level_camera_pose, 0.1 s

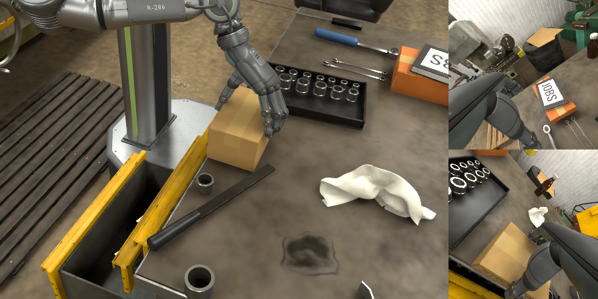R 93 591 754, -17 98 -12, 92 11 -37, 109, tips 18 -8 148, 25 121 149, 5 116 149, -15 116 145, -33 116 126. L 524 306 1135, 0 100 0, -93 0 36, 114, tips 18 13 147, 25 -124 148, 5 -124 149, -15 -125 145, -33 -123 122. Camera 1516, 5 68 73, 100 -7 0
R523648439483598488592511463109t500500500i500500500m500500500r500500500l500500500 L631577534500600500407500536114t500500500i500500500m500500500r500500500l500500500

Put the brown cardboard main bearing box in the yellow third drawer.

R516636443479597484593514467094t500544502i500478504m500488500r500494501l500500501
